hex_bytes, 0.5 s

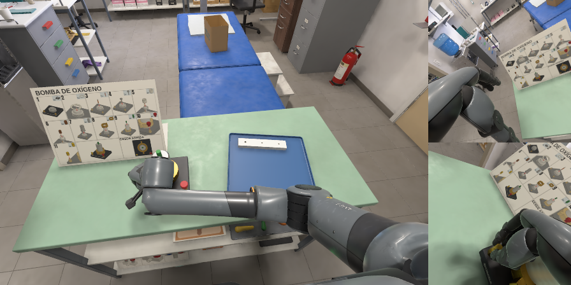R -229 620 311, -3 100 -3, -74 0 68, 4, tips 17 36 124, 25 58 125, 6 54 124, -14 43 56. L -460 224 171, 0 100 -1, 43 -1 -90, 96, tips 17 13 122, 29 -106 123, 6 -107 125, -18 -107 121. Base. Head -8 50. Camera 679, 0 77 64, 100 0 0

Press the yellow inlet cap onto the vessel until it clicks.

7F6800897800800800FFF81387A7A87F97C87DC8007D17E3800800800800800800800800800000800800800800800800800800800800800800800800800800800
